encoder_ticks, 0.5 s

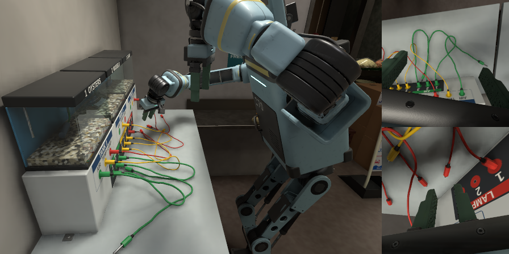R joints 93 24 -72 86 44 -106 99, 604 -197 107, 32 -38 -87, 74 67 -2, 27. L joints 144 51 -89 106 119 -110 40, 403 257 373, -1 0 -100, 34 94 0, 110. Torso joints 456. Base. Camera 478 856 545, -8 -90 -42, -100 7 3
3109,2321,1225,3021,2549,839,3169,27,3688,2626,1039,3251,3407,797,2508,110,456,0,0,2048

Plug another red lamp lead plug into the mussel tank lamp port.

3105,2276,1186,2960,2497,833,3244,30,3686,2626,1038,3252,3406,798,2507,110,457,0,0,2048
